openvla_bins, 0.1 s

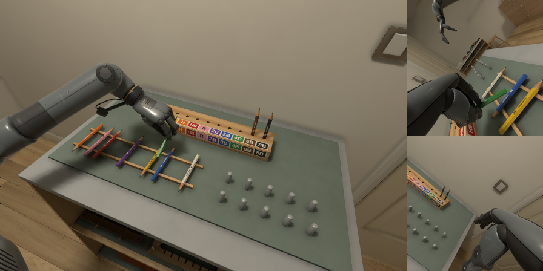R 336 62 291, -5 72 69, 33 -64 69, 96, tips 17 -13 122, 29 106 123, 6 107 125, -18 107 121. L -115 -6 671, 31 62 72, -84 -17 51, 6, tips 17 -35 123, 24 -57 125, 6 -57 124, -13 -41 58. Base. Camera 562, 4 -73 -69

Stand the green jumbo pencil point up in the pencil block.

128 128 128 128 128 128 255 128 128 128 128 128 128 128 128 128 128 128 128 148 120 126 150 137 122 0 128 128 128 128 128 128 128 128 128 128 128 128 128 128 128
